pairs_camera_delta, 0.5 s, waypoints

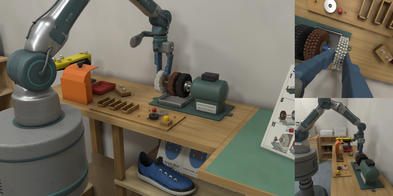R 61 -118 1494, 2 93 36, -82 -19 54, 25. Base. Camera 569, -3 -93 -37

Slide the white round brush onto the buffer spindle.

position x=+15 y=+4 z=-10 rotation rx=-0.4 ry=+0.1 rz=-0.2 grip=+15 | base forward=+0 left=+0 turn_left=+0.0
